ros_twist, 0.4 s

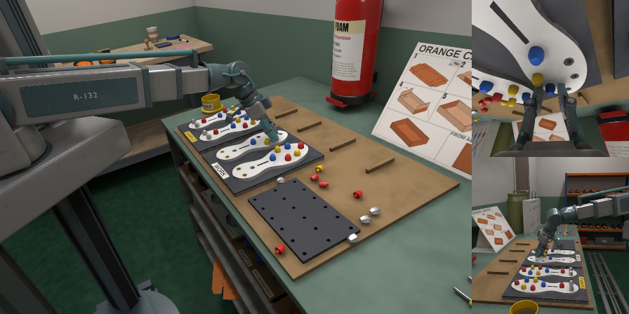R 393 560 58, 40 18 -90, -41 91 0, 26. Base. Camera 740 -208 525, -46 70 -54, 87 47 -12

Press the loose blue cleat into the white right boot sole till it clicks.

twist: {linear: {x: 0.011, y: 0.004, z: 0.037}, angular: {x: -0.29, y: 0.59, z: 0.00}}
gripper: {position: 0.026}
cmd_vel: {linear: {x: 0.000, y: 0.000}, angular: {z: 0.000}}
